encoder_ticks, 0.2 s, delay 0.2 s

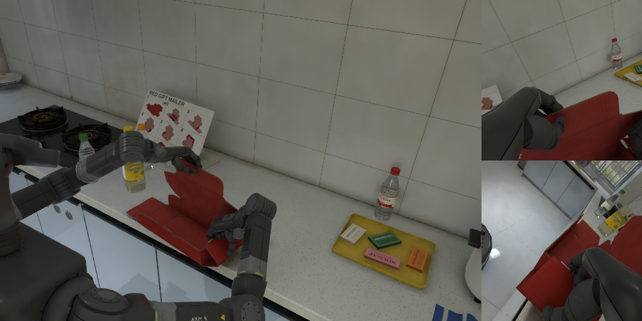R joints 62 33 -33 77 90 -97 -63, 532 -186 864, -1 8 -100, -7 99 8, 31, tips 20 12 125, 16 71 124, 6 45 63, -10 43 56, -22 42 51. L joints 82 15 -52 97 39 -79 60, 590 -45 1053, 24 -39 -89, -94 14 -32, 0, tips 17 -60 114, 21 -70 125, 5 -68 124, -13 -67 122, -28 -82 110. Torso joints 217. Base. Camera -221 -642 1702, 76 40 -51, 49 -87 4
2748,2419,1671,2921,3072,948,1337,31,20,12,125,16,71,124,6,45,63,-10,43,56,-22,42,51,2978,2221,1454,3152,2490,1153,2728,0,17,-60,114,21,-70,125,5,-68,124,-13,-67,122,-28,-82,110,217,0,0,2048

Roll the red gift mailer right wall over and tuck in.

2756,2416,1670,2919,3074,943,1339,19,19,18,124,16,68,125,6,45,63,-10,43,56,-22,42,51,2975,2218,1451,3138,2499,1156,2720,0,20,-80,99,20,-54,121,5,-51,116,-12,-62,120,-27,-81,110,217,0,0,2048
